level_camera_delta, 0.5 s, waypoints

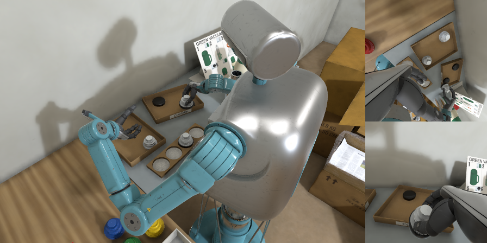R 9 826 1008, -50 86 -9, -19 -1 98, 43, tips 17 18 124, 22 75 125, 3 76 125. L -187 660 699, 51 0 86, 1 -100 0, 86, tips 15 4 124, 21 -97 125, 4 -97 126. Base. Camera 1796, -1 70 72, 100 1 0

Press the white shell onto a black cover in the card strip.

R524497437500457500485t503539487i499476493m502486496 L500500500t500500500i500500500m500499500 B500500500
